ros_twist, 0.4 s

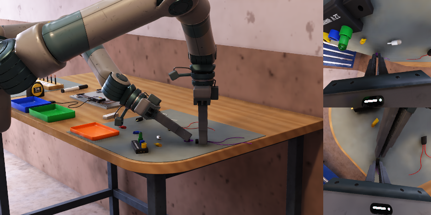R 587 -386 858, 0 0 -100, 76 65 0, 12. L 557 -347 866, 44 -71 -55, 73 64 -25, 9. Camera -520 -1438 1333, 65 72 -24, 74 -67 -3

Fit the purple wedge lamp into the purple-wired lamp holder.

right_twist: {linear: {x: 0.000, y: 0.000, z: 0.000}, angular: {x: 0.00, y: 0.00, z: 0.00}}
right_gripper: {position: 0.000}
left_twist: {linear: {x: 0.003, y: -0.004, z: -0.001}, angular: {x: 0.00, y: 0.00, z: 0.00}}
left_gripper: {position: 0.000}
